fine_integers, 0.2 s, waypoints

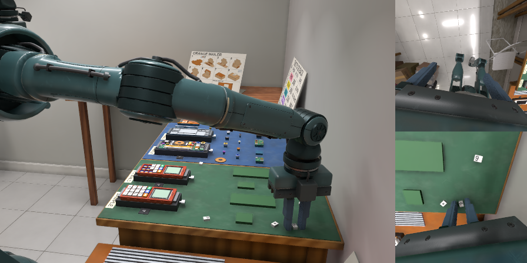R 266 -724 12, 0 0 -100, 56 -83 0, 19. L 313 162 269, 0 0 -100, 0 -100 0, 110. Base. Camera -349 -828 428, 83 44 -34, 47 -88 0
26571,-72430,1242,30012,9222,-51,1873,31318,16224,26898,31400,27,-2,11000,0,0,0

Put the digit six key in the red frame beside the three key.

26571,-72427,1392,29997,9238,-74,1876,31333,16187,26921,31405,28,-4,11000,-4,0,3
